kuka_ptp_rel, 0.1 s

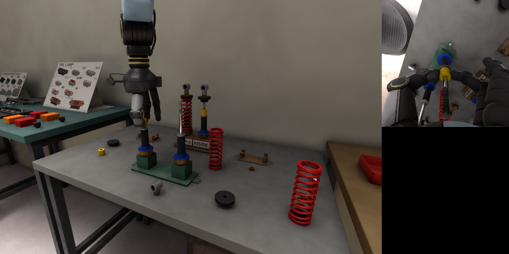R joints 19 40 40 113 -37 40 23, 654 128 162, 1 2 -100, 94 35 2, 18, tips 0 -22 157, 30 94 176, 0 19 160, -30 95 176. Torso joints 509. Camera 141 -244 343, 89 35 -30, 37 -93 0

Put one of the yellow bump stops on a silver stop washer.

PTP_REL {A1 -0.04, A2 -0.02, A3 -0.08, A4 0.16, A5 -0.06, A6 -0.16, A7 0.08}
GRIP(3.7)
